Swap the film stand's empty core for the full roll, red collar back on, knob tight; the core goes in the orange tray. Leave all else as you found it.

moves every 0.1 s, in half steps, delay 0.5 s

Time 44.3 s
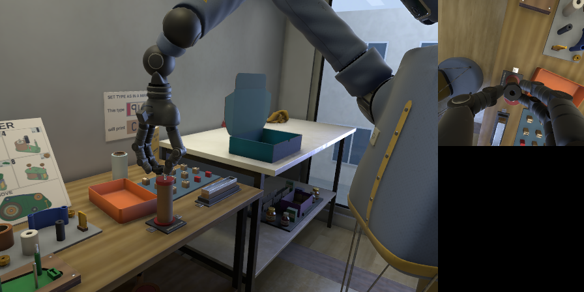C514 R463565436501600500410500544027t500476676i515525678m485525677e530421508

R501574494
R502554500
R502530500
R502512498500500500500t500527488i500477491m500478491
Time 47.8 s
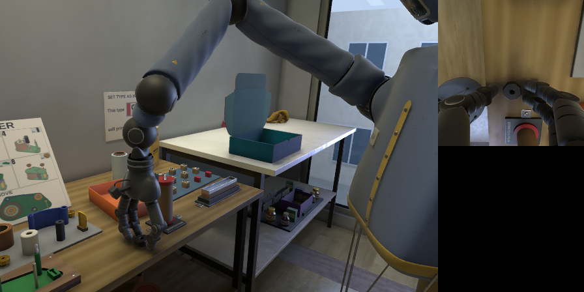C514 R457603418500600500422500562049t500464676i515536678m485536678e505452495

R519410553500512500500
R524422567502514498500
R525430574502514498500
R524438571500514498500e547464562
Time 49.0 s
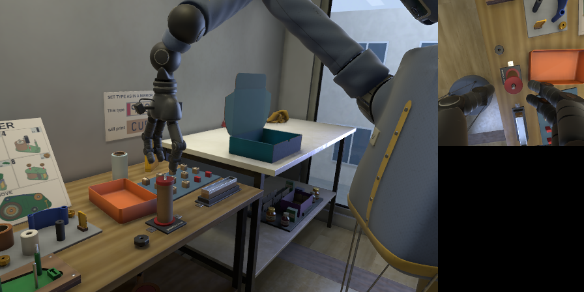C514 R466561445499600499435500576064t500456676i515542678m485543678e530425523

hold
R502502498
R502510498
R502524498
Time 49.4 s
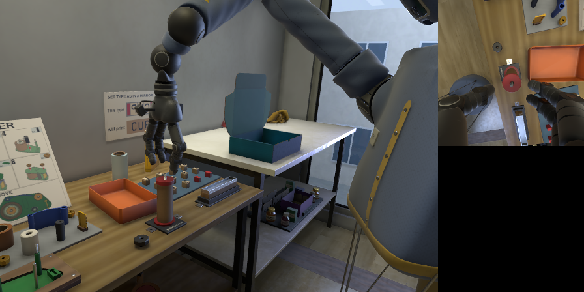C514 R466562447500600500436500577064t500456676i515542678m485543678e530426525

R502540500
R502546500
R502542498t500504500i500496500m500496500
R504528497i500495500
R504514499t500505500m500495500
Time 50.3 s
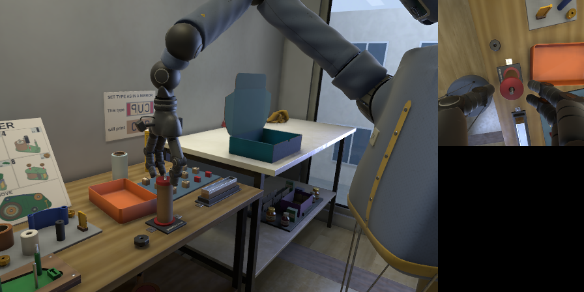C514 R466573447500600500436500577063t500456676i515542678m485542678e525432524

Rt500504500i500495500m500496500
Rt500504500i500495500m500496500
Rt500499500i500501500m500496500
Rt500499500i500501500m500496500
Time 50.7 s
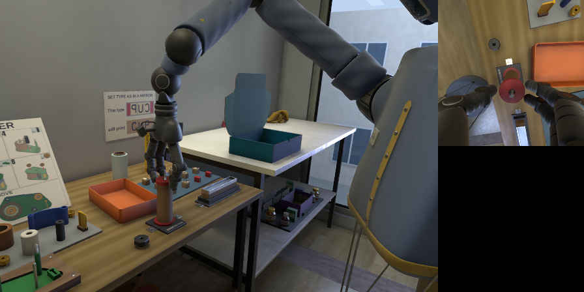C514 R466575447500600500436500577053t500462676i515536678m485537678e524433525

Rm500496500
R502492498t500508498i500493498m500496499
R502482498t500516496i500487497m500490497
R502460498t500523493i500482495m500485495
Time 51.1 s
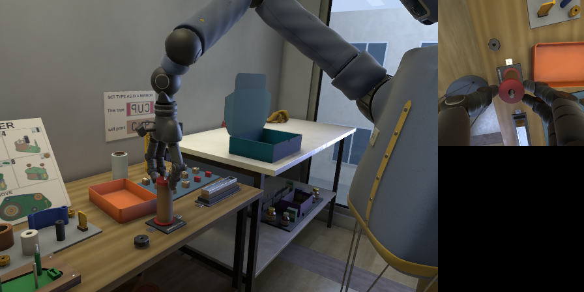C514 R466575447500600500436500577045t500465676i515532678m485533678e524433525

R502438498t500521494
R499430494i500482496m500485496e527466492
R493440485
R478474470500504500500
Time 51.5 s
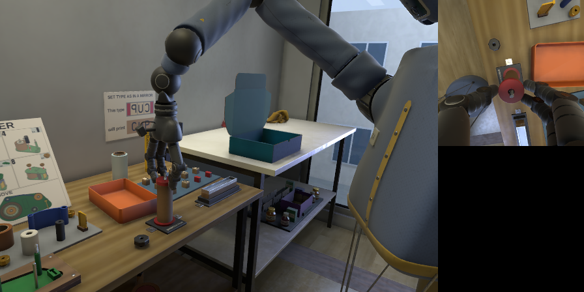C514 R466575447500600500436500577044t500465676i515533678m485530678e524433525

R463510458500506500500i500482495
R452540446502506500500
R449554437502506500500
R448560433500508502500
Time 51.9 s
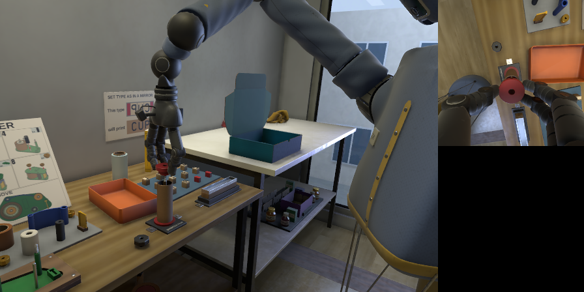C514 R466563447500600500436500577040t500468676i515531678m485529677e530426525

R448562435498508502500
R446562435498508502500
R446562433500508502500
R448566435501506504500
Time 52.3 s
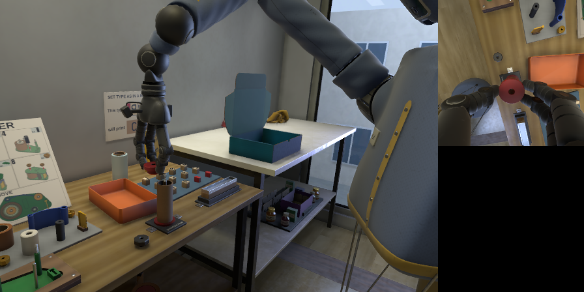C514 R458564438500600500438500579040t500468676i515531678m485529677e524429515

R454572442501506504500
R465574460
R481570477498502502500
R494550491498502502500
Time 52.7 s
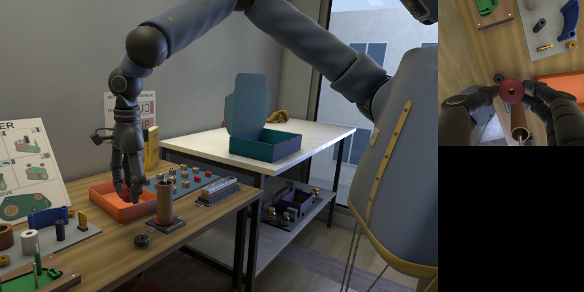C514 R446578424501600500443501582040t500468676i515531678m485529677e512442500

R500532498
R502516500
R502508500
Re493516506
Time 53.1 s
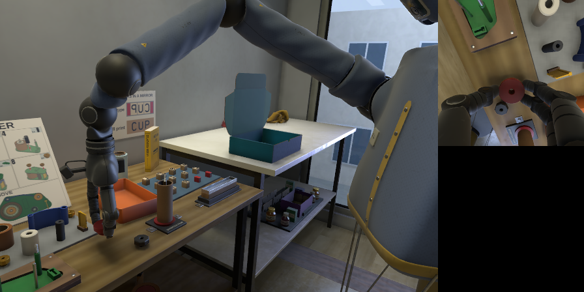C514 R436594412501600501447500585040t500468676i515531678m485529677e503456486

hold
hold
hold
R502498498t500510497i500491498m500492498
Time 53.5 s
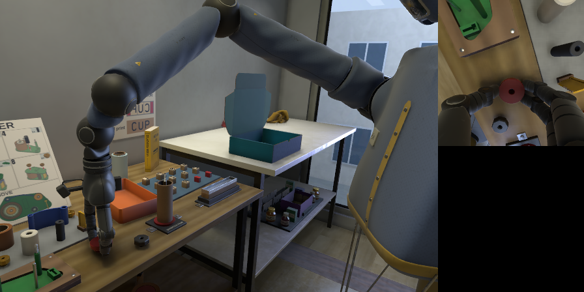C514 R435603411500600500448500585040t500468676i515531678m485529677e500462485

R502496498t500499500i500499500m500499500
Rt500498500i500501500m500501500
Rt500498500i500503500m500503500
Rt500498500i500504500m500504500
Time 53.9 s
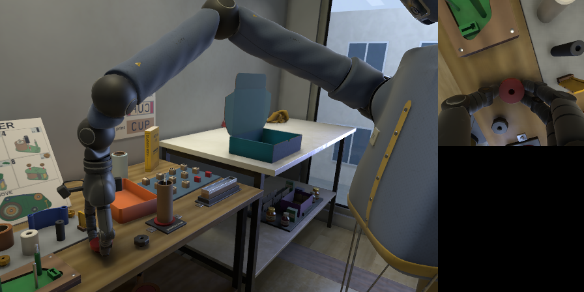C514 R435603411500600500448500585040t500468676i515531678m485529677e500463486

R502496498t500493500i500509500m500510500
R502490498t500491500i500510499m500511500
R502482498t500497500i500504499m500505500
R504462499t500498501i500503500m500504501
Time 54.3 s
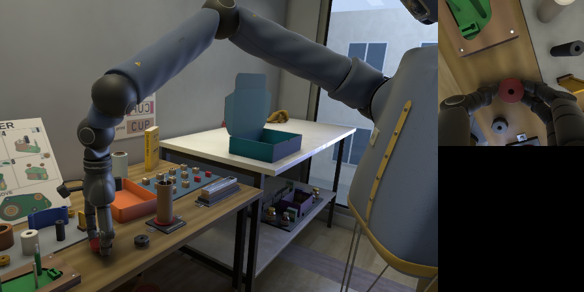C514 R435603411500600500448500585044t500465676i515532678m485530678e500463486

R507438505500500502500m500501500
R516418517499502504500t500499500
R531410531495504507500
R544416544494506511500
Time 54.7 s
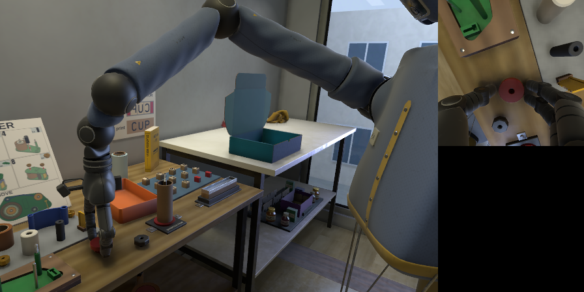C514 R435602411500600500448500585060t500458676i515541678m485539678e500463486

R555428558493508514500
R562436565493508516500
R565442569493508516500
R564444567491508516500e563462610
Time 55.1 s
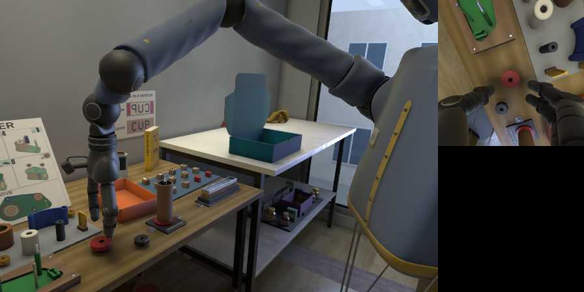C514 R437588414497600499449499586061t500458677i515542678m485541678e504454490

R564446567491508514500e567466609
R559448561491508514500e565474599
R552456555492506512500
R540476539496504509500
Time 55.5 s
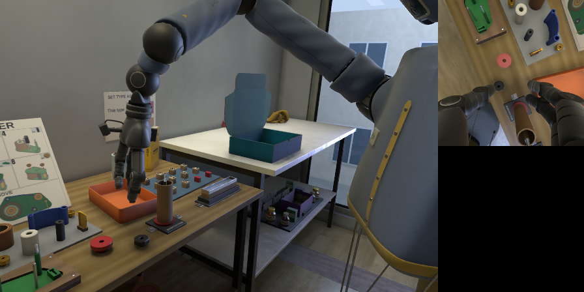C514 R449572427485599494454498589062t500457676i515542678m485541678e515441513

R526494525497504505500
R512504510498502502500
R504508501
hold
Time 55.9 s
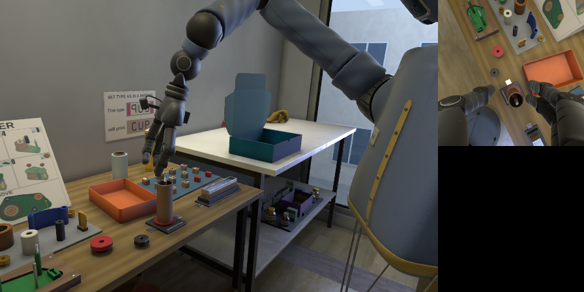C514 R462560442472595488459499591062t500457676i515542678m485541678e530432537

hold
hold
hold
R502502500
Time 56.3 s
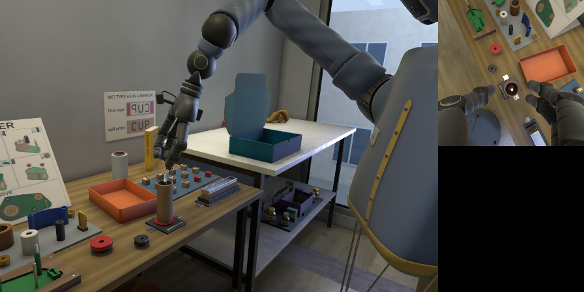C514 R467560447468594486461500592062t500457676i515542678m485541678e536432547

R502510500
R502528498
R502546498
R502562500e471534498
R502566500e471536496
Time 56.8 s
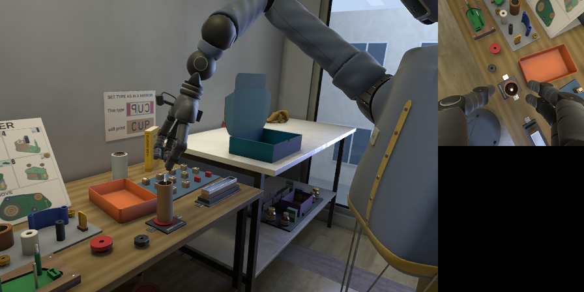C514 R467560447468594486461500592062t500457676i515542678m485541678e536432547

R504558497e471536498
R504544497t500504500i500496500m500496500
R502528500t500505500i500495500
R502514500i500495500m500495500
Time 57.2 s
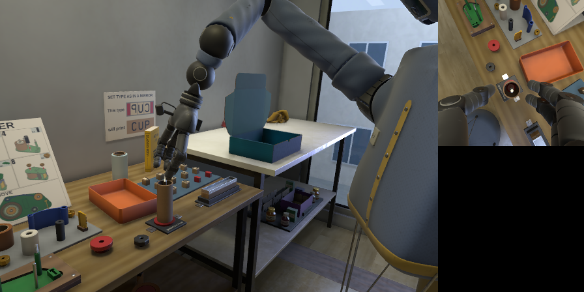C514 R466568447468594486461500592062t500457676i515542678m485541678e533436547

Rt500505500i500495500m500495500
R502500498t500505500i500495500
Ri500495500m500495500
Rt500505500i500495500m500496500
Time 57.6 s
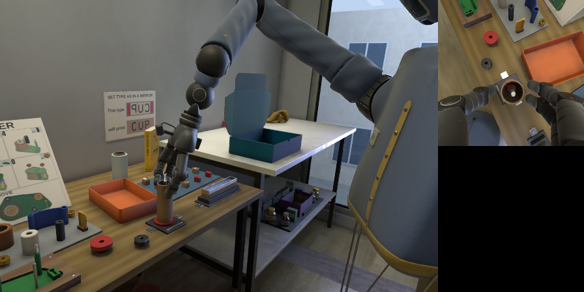C514 R467581447468594487461500592059t500459676i515541678m485540678e527442545

Rt500505500i500495500m500496500
Ri500495500m500496500
Rt500504500i500495500m500496500
Rt500499500i500499500m500496500
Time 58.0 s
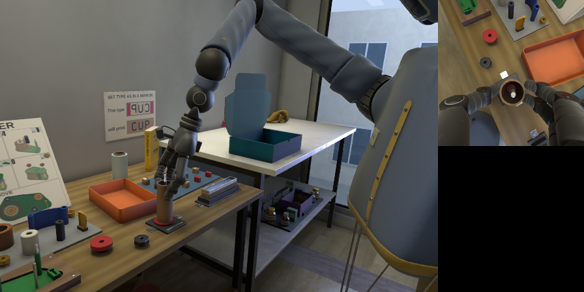C514 R467582447468594486461500592047t500465676i515535678m485535678e526444545

R502496498t500502499i500498499m500499500
R502492498t500506498i500495498m500497499
R502486498t500512497i500492498m500494499
R502470498t500513497i500491498m500492498
R502450498
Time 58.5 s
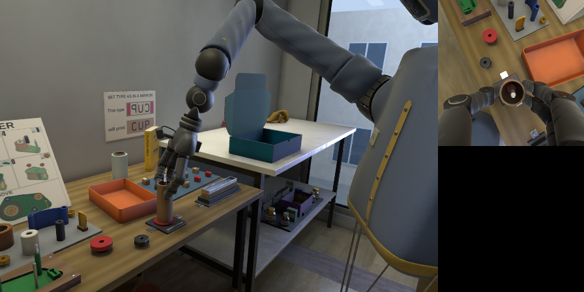C514 R467582447468594486461500592038t500469677i515530678m485530678e526444545

R502424498i500490498m500491498e534462507
R502406498e544452507
R502396498e547452509
R502396498e547456509
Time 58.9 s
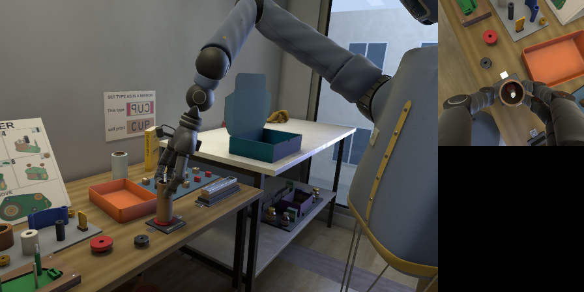C514 R467581447468594486461500592036t500470676i515528678m485529678e526443546

R502406498e542462506
R498422500e534470505
R482450510500502500500e518488507
R461480520500504500500e499506506
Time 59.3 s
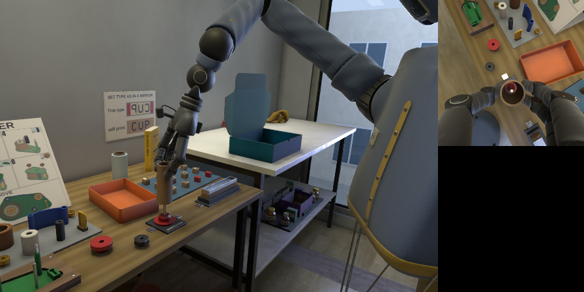C514 R467565447468594486461500592034t500472676i515528678m485529678e534435547

R444508534500508500500e485520507
R431524542500510500500e475530509
R424532548500510500500e471536508
R419532551500510502500e471536506
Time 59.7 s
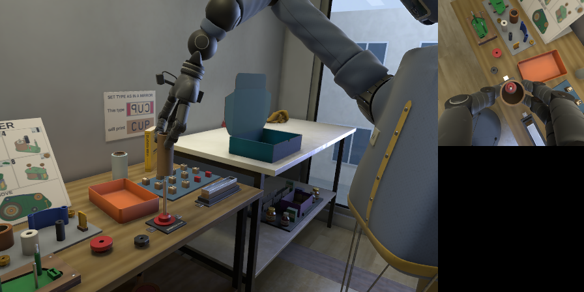C514 R467545447468594486461500592034t500472676i515528678m485529678e544425548

R419534551500510502500
R420538551502510502500
R431550542502508502500e458560513
R448562533500506502500e456576523
